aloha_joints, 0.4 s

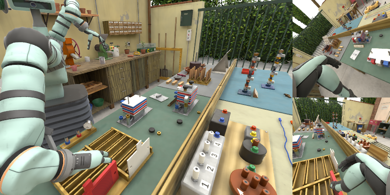R joints 17 110 -114 66 22 95 64, 107 -670 188, 14 61 -78, 94 -33 -9, 38, tips 13 14 105, 18 64 105, 3 65 106. L joints 145 38 -86 120 -104 96 -97, 283 -48 452, -1 1 -100, -100 -3 1, 81, tips 13 10 103, 18 -89 104, 3 -90 105. Torso joints 317. Base. Camera 106 -1010 537, 43 79 -44, 87 -49 -3
[2.538, 0.670, -1.494, 2.096, -1.814, 1.669, -1.696, 1.00, 0.013, 0.010, 0.103, 0.018, -0.089, 0.104, 0.003, -0.090, 0.105, 0.296, 1.919, -1.986, 1.151, 0.382, 1.663, 1.123, 0.47, 0.013, 0.014, 0.105, 0.018, 0.064, 0.105, 0.003, 0.065, 0.106, 0.317, 0.000, 0.000, 0.000]

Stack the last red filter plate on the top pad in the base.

[2.538, 0.669, -1.495, 2.095, -1.814, 1.669, -1.697, 1.00, 0.013, 0.010, 0.103, 0.018, -0.089, 0.104, 0.003, -0.090, 0.105, 0.225, 2.015, -2.064, 1.461, 0.948, 1.345, 1.133, 0.47, 0.013, 0.014, 0.105, 0.017, 0.064, 0.105, 0.003, 0.065, 0.106, 0.317, 0.000, 0.000, 0.000]
